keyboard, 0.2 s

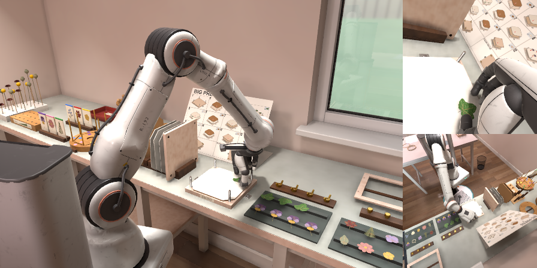R 131 640 1048, -1 100 2, -13 -3 99, 27, tips 23 32 155, 24 100 156, 9 62 105, -14 57 94, -30 55 84. Base. Camera 664, -1 39 92, 100 2 0

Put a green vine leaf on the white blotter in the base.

> x1 thumb 0 1 -1
